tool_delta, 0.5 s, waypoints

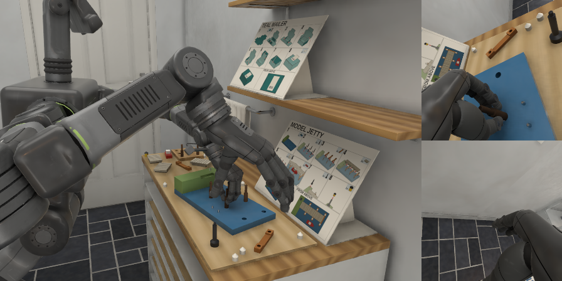R 64 242 516, 0 100 0, 97 0 -25, 96, tips 15 -12 123, 21 106 124, 4 106 125, -13 107 122, -28 104 102. L 54 483 1002, 0 100 0, -76 0 65, 6, tips 15 -33 124, 24 -55 125, 7 -54 125, -10 -43 56, -22 -42 51. Base. Camera 1295, 0 27 96, 100 0 0

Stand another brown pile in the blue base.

R500500500500500500500 L500501500500500500508t500506500i500494500m500494500r500500500l500500500 B500500500
